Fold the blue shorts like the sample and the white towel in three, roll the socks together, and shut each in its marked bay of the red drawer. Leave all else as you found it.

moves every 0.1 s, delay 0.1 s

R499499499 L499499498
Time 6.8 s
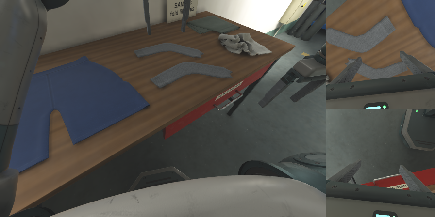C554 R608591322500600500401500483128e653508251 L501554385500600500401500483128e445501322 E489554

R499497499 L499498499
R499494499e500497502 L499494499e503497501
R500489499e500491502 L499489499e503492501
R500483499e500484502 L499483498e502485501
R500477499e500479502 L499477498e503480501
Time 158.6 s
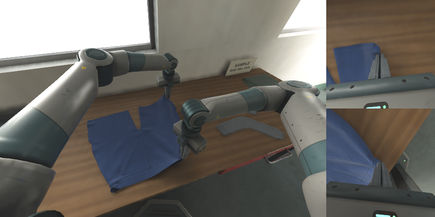C546 R519634305498600493565496424002e603564326 L504630407502599517595493530003e439545343 E502546

R484479494507483500500 L478465491503499498500
R482481494507483500500 L475467490503499498500
R482482493506484500500 L474468489503500498500
R481483493507484500500 L473469489502499498500
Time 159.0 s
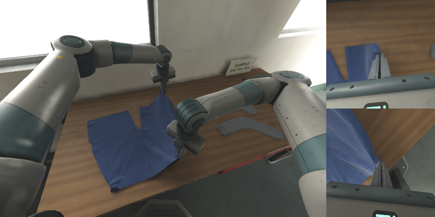C546 R513628304499600501578502438002e595558330 L497620404505598520595489531003e427536342 E502546

R481484492507484500500 L472470488502499498500
R480485492507483500500 L471471489503499498500
R480486493507483500500 L470473488503500498500
R480486493506482500500 L469474488502500497500
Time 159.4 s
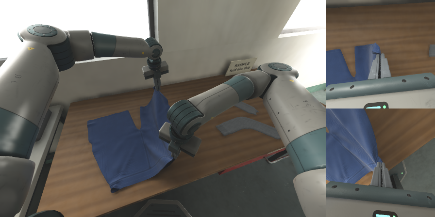C546 R508624302498600508588505452002e584553334 L488612401506597523594486531003e414529339 E502546

R480487492505482500500e473484506 L469475487501500497500
R480487491504482499500 L469475487501500497500
R480488491503482499500 L469476487501500498500
R479489491503481498500 L468477487501500498500
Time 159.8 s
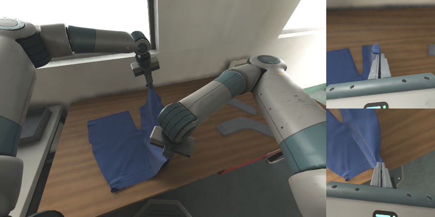C546 R500620300497599513596507474002e574549336 L477603397510596525593482531003e401525334 E502546

R479489491503480498500 L467479487500500497500e466492482
R479491491503479498500 L467483486500500497500
R479493492503479499500 L467487486501500497500
R479495492502479498500 L468494486501500496500
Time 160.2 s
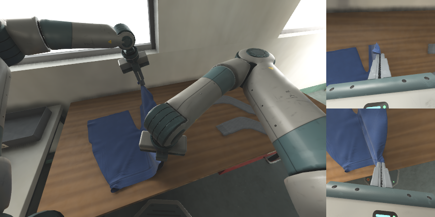C546 R494616298496599515600505495002e564544337 L467598394513596525593479531003e389522328 E502546

R479498492500479498500 L468501487500499495500
R480499491498478497500 L470510487499499494500
R481500491497478497500 L471516488499499494500
R481500492497478496500 L472520488499500494500
